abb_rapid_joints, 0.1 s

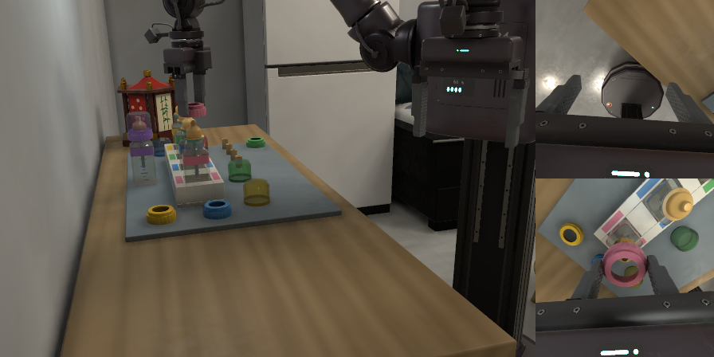R joints -16 145 -3 92 -58 51 -171, 461 -468 210, 1 0 -100, -96 -28 0, 56. L joints 140 17 -125 90 -75 47 154, 502 104 230, 0 0 -100, 0 -100 0, 110. Torso joints 573. Base. Camera 1180 332 384, -73 -61 -30, -63 77 -3
T_ROB_R: MoveAbsJ [-15.7,145.4,-2.8,92.2,-57.9,50.9,-171.2], vmax, fine, tool0;
T_ROB_R: g_MoveTo 55.5;
T_ROB_L: MoveAbsJ [139.8,17.4,-124.7,90.1,-74.6,46.6,154.3], vmax, fine, tool0;
T_ROB_L: g_MoveTo 110.0;
Set_torso [573.4];
Set_base [0.0,0.0,0.0];

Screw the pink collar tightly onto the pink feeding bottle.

T_ROB_R: MoveAbsJ [-16.4,144.4,-2.6,92.8,-57.0,49.4,-170.3], vmax, fine, tool0;
T_ROB_R: g_MoveTo 49.7;
T_ROB_L: MoveAbsJ [139.8,17.3,-124.7,90.0,-74.6,46.6,154.3], vmax, fine, tool0;
